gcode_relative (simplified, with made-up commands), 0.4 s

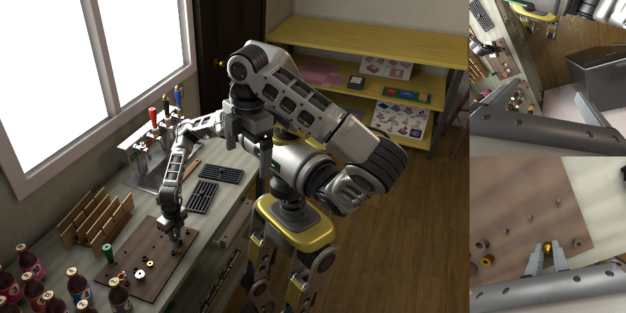R 312 -275 38, 0 0 -100, -95 -31 0, 18. L 280 136 643, 0 0 -100, 0 100 0, 110. Base. Camera 665 661 1124, -45 -67 -59, -82 57 -1

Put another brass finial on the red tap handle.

T1 G91 G1 X-3.8 Y-9.9 Z24.5 A0.0 B0.0 C0.0 S0.0
